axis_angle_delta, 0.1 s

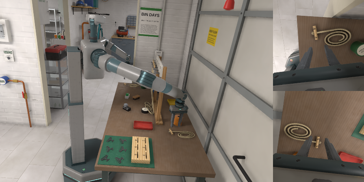R 593 -578 105, -1 0 -100, -99 16 1, 48. L 534 517 110, 0 -1 -100, 99 -15 0, 47. Base. Camera -177 -1628 899, 34 86 -39, 94 -34 8

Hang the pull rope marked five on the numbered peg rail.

right position: 0.0 -0.1 -2.1; rotation: -0.47 -0.85 -0.22 0.3
left position: 0.0 0.0 -3.0; rotation: 0.35 -0.94 -0.02 0.4
base: 0.0 0.0 0.0
